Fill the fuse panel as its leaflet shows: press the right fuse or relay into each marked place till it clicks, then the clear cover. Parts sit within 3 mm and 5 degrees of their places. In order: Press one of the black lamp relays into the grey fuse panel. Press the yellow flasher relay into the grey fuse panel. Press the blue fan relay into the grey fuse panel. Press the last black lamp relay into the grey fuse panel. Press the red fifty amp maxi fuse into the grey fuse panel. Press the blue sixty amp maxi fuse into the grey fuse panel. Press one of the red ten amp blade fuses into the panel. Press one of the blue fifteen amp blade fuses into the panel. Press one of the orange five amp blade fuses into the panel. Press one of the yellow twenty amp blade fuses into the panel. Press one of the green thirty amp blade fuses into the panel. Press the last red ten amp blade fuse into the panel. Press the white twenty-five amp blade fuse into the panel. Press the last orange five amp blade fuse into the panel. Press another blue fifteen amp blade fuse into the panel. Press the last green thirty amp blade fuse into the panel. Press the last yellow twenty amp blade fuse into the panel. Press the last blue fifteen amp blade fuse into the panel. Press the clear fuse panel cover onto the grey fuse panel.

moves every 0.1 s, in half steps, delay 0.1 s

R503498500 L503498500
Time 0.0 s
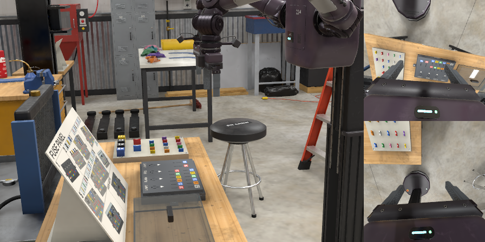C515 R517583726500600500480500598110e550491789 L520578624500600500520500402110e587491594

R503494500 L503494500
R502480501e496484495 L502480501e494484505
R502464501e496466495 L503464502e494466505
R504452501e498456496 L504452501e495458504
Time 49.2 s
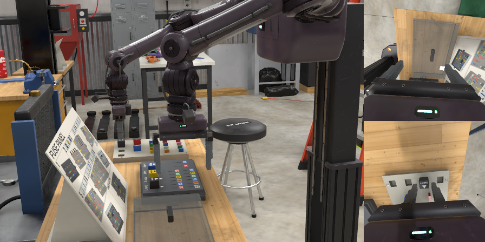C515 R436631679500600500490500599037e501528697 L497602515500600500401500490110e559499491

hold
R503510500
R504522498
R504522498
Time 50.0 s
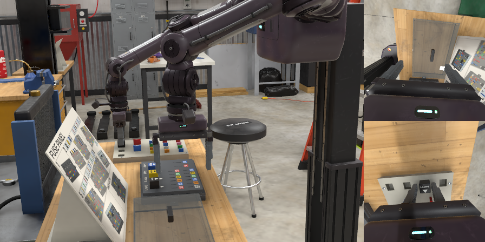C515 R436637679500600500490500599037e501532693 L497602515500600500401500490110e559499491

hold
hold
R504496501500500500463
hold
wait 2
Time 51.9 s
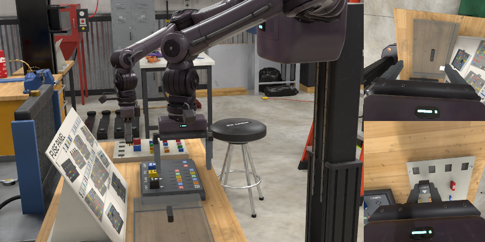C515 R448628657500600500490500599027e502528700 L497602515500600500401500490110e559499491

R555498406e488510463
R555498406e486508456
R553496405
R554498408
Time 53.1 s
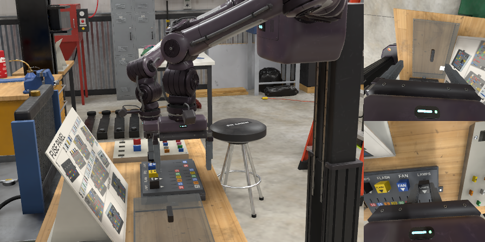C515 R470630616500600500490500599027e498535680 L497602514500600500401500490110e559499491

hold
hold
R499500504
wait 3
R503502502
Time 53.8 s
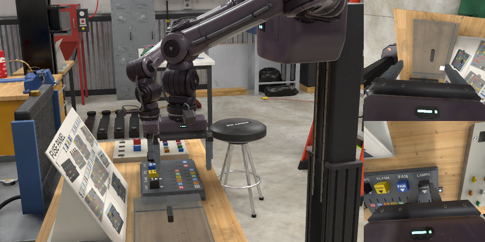C515 R470630617500600500490500599027e498535680 L497603514500600500401500490110e559499491

R503508502
R502512501
R500514503
R502514504
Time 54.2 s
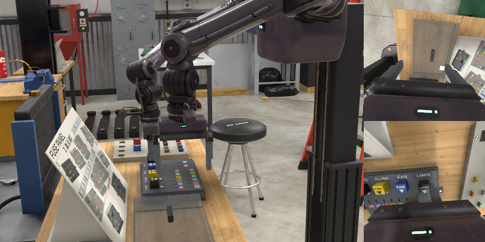C515 R470632617500600500490500599027e498536680 L497602514500600500401500490110e559499491

R500514503
R500518503
R500522503
R500520503
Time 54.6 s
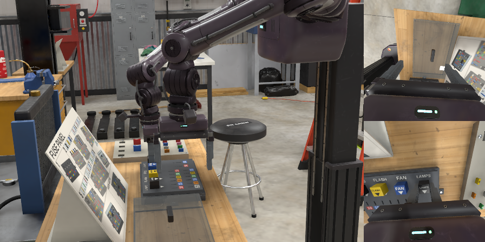C515 R470633617500600500490500599027e499537679 L497602514500600500401500490110e559499491

hold
R502504504
R502496504
hold
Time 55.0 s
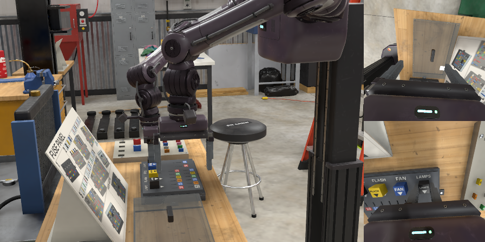C515 R470634617500600500490500599027e499537679 L497603514500600500401500490110e559499491

R500494503
hold
hold
R500494503500500500511
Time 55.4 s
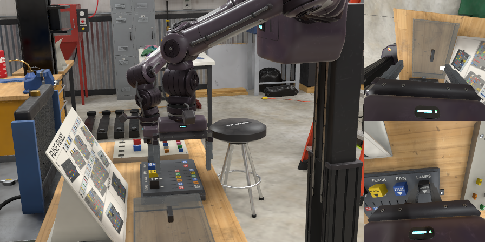C515 R470634617500600500490500599027e499537679 L497602514500600500401500490110e559499491

hold
hold
hold
R505496504
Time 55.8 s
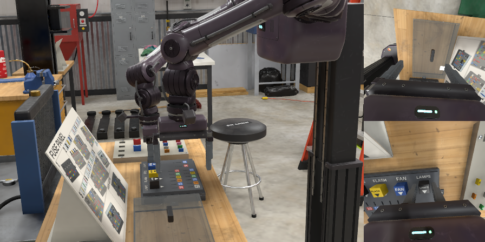C515 R469634617500600500490500599038e499537679 L497602514500600500401500490110e559499491

R503482502e494488495
R501468506
R498466519
R493472538500500500481
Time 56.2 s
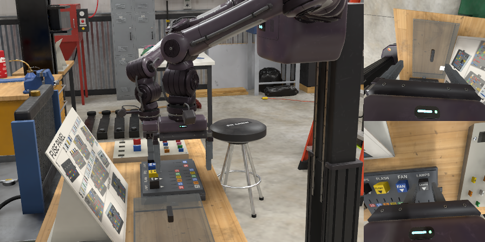C515 R469629617500600500490500599038e498535680 L497603514500600500401500490110e559499491

R484482563
R479496583
R476502593
R475504597
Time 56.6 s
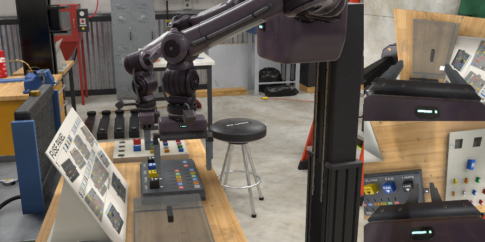C515 R465626632500600500490500599021e500532691 L497602514500600500401500490110e559499491

R475504597e515482549
R475504594
R475502594
R477502596
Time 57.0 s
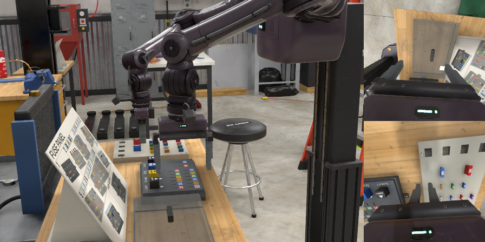C515 R459627653500600500490500599019e504528703 L497602514500600500401500490110e559499491

R475504597
R476504593
R478506587
R481510577
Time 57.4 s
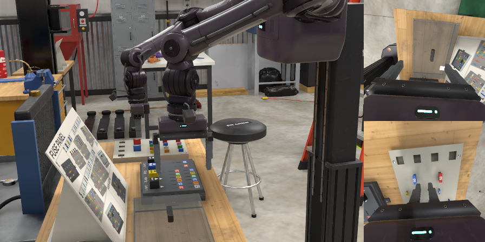C515 R454628674500600500490500599019e508526711 L497602515500600500401500490110e559499491

R487516553
R494518528
R500512510
hold
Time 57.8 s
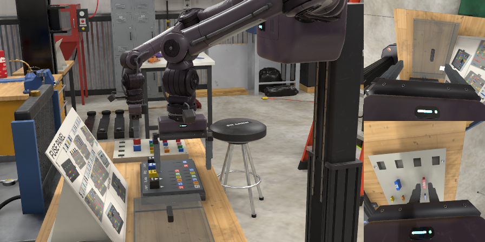C515 R451632685500600500490500599019e510527713 L497602515500600500401500490110e559499491

hold
hold
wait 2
R501498498
R502498497e492496491
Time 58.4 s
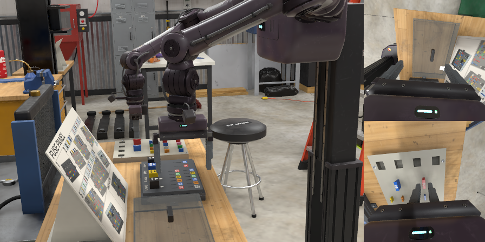C515 R451632685500600500490500599019e510527713 L497602515500600500401500490110e559499491

hold
hold
hold
R503506500
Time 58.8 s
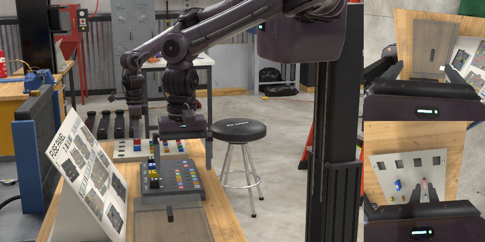C515 R451632684500600500490500599019e509526713 L497602515500600500401500490110e559499491

R503514500
R503518500
R502518501
R503514500
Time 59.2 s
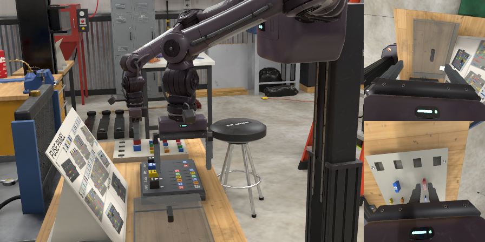C515 R451635684500600500490500599019e509528712 L497602515500600500401500490110e559499491

R504510501
hold
R503500500
R501498498500500500481
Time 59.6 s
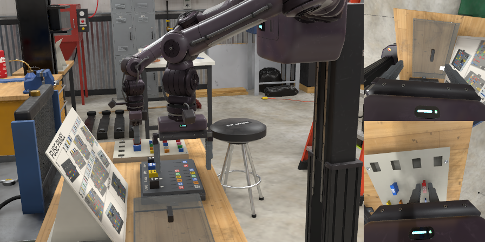C515 R451638684500600500490500599019e509529711 L497602515500600500401500490110e559499491

hold
hold
hold
hold
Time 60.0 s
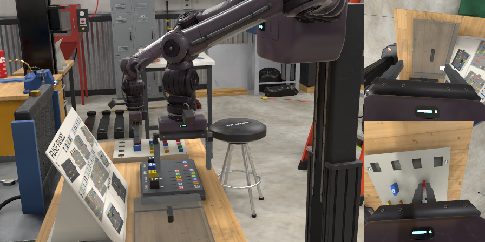C515 R451638684500600500490500599009e509529710 L497602515500600500401500490110e559499491

hold
R503494500
R504480501
R505464496
R517460475
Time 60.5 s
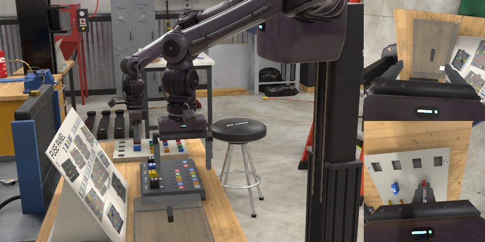C515 R451636684500600500490500599008e509528711 L497602515500600500401500490110e559499491

R531466450
R545474429
R552480414e491500488
R555488406e486504479
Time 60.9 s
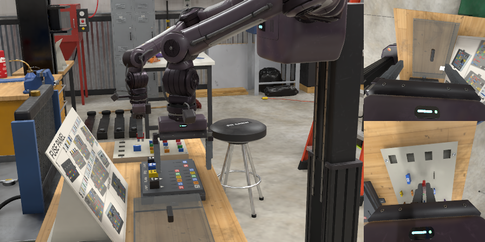C515 R457629674500600500490500599008e510526714 L497602515500600500401500490110e559499491

R556492404e484512472
R558496406500500500500e481516465
R557498407
R557500407
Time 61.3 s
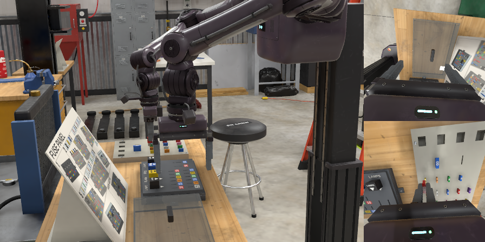C515 R468627653500600500490500599008e507528709 L497603514500600500401500490110e559499491

R555498406
R557498407
R557498407
R554500413e481518430
